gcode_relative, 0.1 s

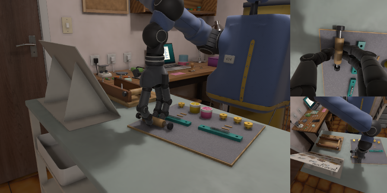R 804 71 32, 0 0 -100, -99 -16 0, 20, tips 0 -22 176, 15 21 177, -15 21 178. Base. Camera 1281 591 319, -62 -73 -29, -76 64 0

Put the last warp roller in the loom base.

G91 G1 X0.4 Y0.0 Z1.8 A0.0 B0.0 C0.0 S5.6
